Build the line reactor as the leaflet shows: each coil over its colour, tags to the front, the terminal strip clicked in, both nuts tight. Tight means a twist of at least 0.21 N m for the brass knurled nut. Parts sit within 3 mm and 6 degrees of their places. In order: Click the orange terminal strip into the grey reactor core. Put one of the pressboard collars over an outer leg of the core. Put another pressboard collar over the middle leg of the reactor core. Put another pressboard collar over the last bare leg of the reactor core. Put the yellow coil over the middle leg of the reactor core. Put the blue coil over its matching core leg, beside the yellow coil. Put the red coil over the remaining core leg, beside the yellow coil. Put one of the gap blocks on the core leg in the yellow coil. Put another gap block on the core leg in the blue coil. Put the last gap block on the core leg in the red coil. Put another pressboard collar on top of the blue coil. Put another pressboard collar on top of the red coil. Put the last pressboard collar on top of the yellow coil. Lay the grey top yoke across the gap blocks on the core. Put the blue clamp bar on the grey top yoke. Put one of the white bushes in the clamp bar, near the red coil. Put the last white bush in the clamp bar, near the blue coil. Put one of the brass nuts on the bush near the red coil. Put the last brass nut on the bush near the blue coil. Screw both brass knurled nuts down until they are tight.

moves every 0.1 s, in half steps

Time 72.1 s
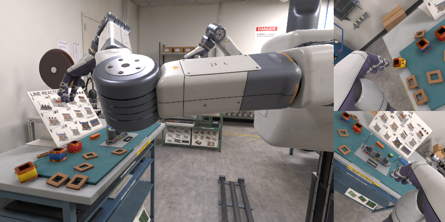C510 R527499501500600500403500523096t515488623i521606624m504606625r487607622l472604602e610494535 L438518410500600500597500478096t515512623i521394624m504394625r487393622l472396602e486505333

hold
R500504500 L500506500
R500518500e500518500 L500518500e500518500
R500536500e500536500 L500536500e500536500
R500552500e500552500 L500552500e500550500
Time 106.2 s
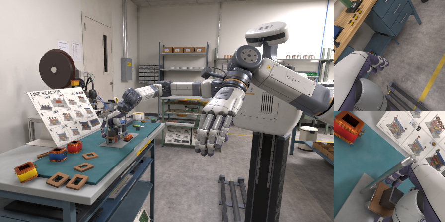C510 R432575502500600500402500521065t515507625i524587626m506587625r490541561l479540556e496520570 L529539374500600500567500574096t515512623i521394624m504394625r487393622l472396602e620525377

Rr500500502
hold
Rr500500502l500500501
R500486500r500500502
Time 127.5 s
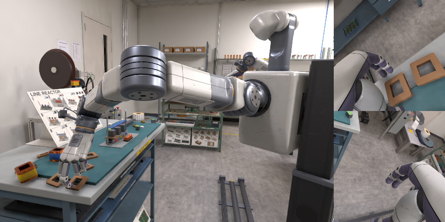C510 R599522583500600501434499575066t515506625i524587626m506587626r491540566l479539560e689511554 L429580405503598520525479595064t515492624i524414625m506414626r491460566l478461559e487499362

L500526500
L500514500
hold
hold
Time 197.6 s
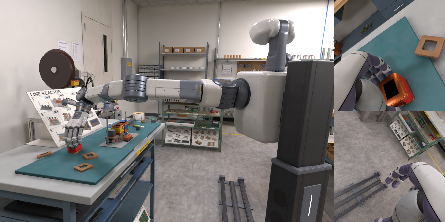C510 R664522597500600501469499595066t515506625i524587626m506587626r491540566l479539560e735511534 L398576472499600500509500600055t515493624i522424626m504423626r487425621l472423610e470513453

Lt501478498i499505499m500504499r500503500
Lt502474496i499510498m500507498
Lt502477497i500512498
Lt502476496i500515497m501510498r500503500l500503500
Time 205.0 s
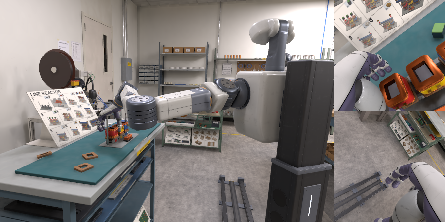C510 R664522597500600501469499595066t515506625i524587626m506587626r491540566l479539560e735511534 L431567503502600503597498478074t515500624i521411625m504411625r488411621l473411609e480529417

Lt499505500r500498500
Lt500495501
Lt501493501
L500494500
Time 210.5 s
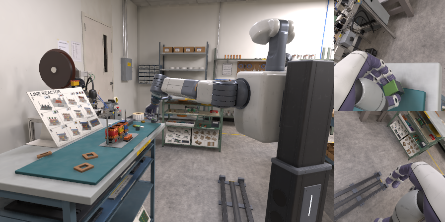C510 R664522597500600501469499595066t515506625i524587626m506587626r491540566l479539560e735511534 L477579617499600500541501409021t515470624i521434625m504434625r488437622l473435609e493512514

Li499507498
Lt501486496i500510497m500506498r500502500l500503500
L498490496t501487496
L496470489500502500500
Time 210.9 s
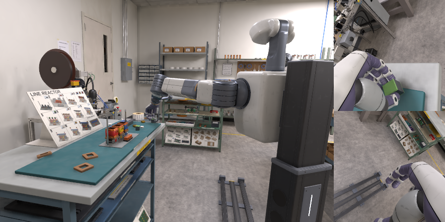C510 R664522597500600501469499595066t515506625i524587626m506587626r491540566l479539560e735511534 L477579617499600500541500409019t515469624i521434625m503434625r488439622l473437609e493512514

L491456465500506500500e469464459
L486452431500512500500i499509498e447454427
L478460401500516500500
L477464387501518498500
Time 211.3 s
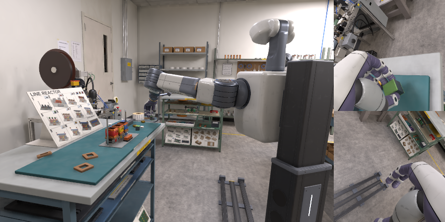C510 R664522597500600501469499595066t515506625i524587626m506587626r491540566l479539560e735511534 L475571606499600500535501406019t515469624i521434625m503434625r488439622l473438609e484505502

L475470383501520498500
L477472384498520499500
L476472385498518499500
L477472384498518499500e468502379
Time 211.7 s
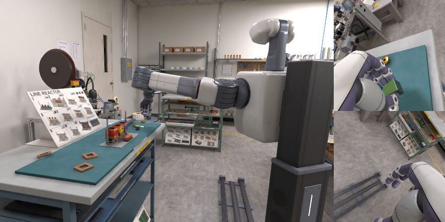C510 R664522597500600501469499595066t515506625i524587626m506587626r491540566l479539560e735511534 L471566584499600501523501403019t515469624i521434625m503434625r488439622l473438609e474504478

L477472384498518499500
L477474384498520499500
L477474384498520499500
L474474384500520500500
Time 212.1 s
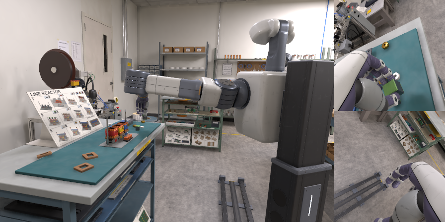C510 R664522597500600501469499595066t515506625i524587626m506587626r491540566l479539560e735511534 L467561562499600501511501401019t515469624i521434625m503434625r488439622l473438609e470508455

L474472384499518502500
L473472383497518500500
L469472384498518499500
L459472389498520499500
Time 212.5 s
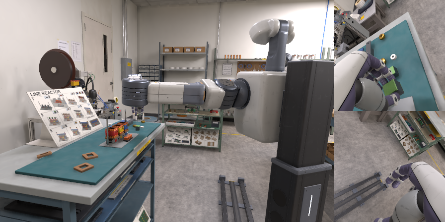C510 R664522597500600501469499595066t515506625i524587626m506587626r491540566l479539560e735511534 L462556540499600501499501400019t515469624i521434625m503434625r488439622l473438609e472515435

L443474399498520499500
L423474411498520499500
L408484429498518499500
L399496451497518500500
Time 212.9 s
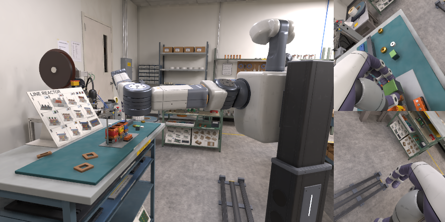C510 R664522597500600501469499595066t515506625i524587626m506587626r491540566l479539560e735511534 L449551522500600501486501401019t515469624i521434625m503434625r488439622l473438609e475520426

L413518469497516500500
L442536484499512502500t500487496
L473540492500508500500
L491522498
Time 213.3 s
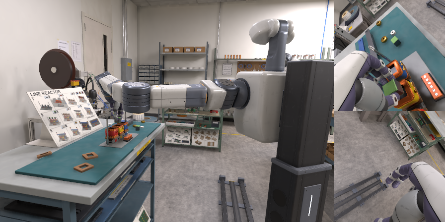C510 R664522597500600501469499595066t515506625i524587626m506587626r491540566l479539560e735511534 L436557518500600500478500402019t515469624i521435625m503434625r488439622l473438609e474518429

hold
L500500500
hold
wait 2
L498502499504500498500
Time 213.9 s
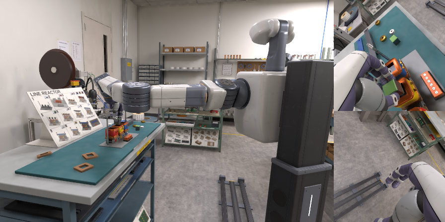C510 R664522597500600501469499595066t515506625i524587626m506587626r491540566l479539560e735511534 L436558518500600500477500403019t515469624i521435625m503434625r488439622l473438609e474518429

L498504499507500498500
hold
L500502500
L501506498
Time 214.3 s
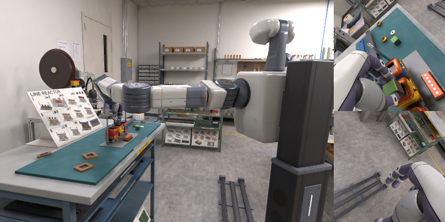C510 R664522597500600501469499595066t515506625i524587626m506587626r491540566l479539560e735511534 L436558518501600503477503403019t515469624i521435625m503434625r488439622l473438609e474518428

L501508498
L500510500
L500510500
L500510500
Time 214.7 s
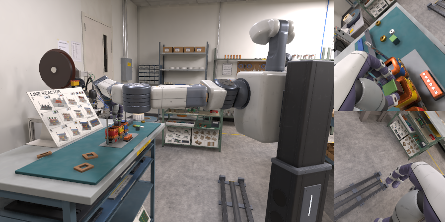C510 R664522597500600501469499595066t515506625i524587626m506587626r491540566l479539560e735511534 L436560518501600503477503403019t515469624i521435625m503434625r488439622l473438609e474518428

L500510500
L500510500
L500508500
hold
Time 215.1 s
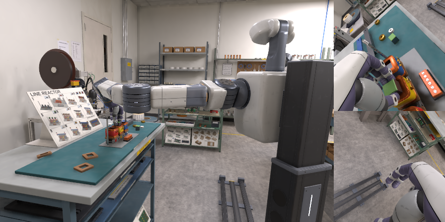C510 R664522597500600501469499595066t515506625i524587626m506587626r491540566l479539560e735511534 L436562518501600503477503403019t515469624i521435625m503434625r488439622l473438609e475519428

hold
L500504500t500493498i500505499m501503499
Lt501500500i500501500m500501500
Lt500502500i500498500m500498500r500498500l500498500
Lt500504500i500496500m500495500r500495500l500495500
Lt500511500i500489500m500489500r500489500l500488501
